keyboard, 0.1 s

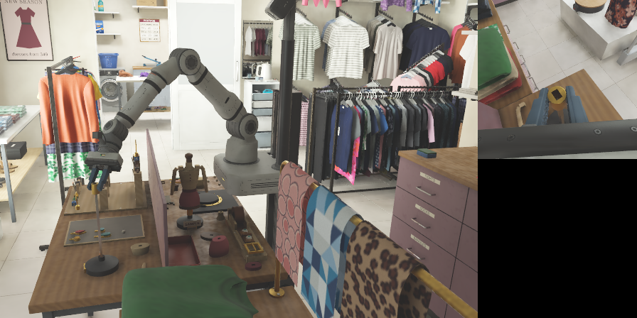R -457 488 1276, -13 65 -75, -99 0 16, 23. Base. Camera 786, 1 29 96, 100 -2 0

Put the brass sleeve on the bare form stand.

> f3 x23
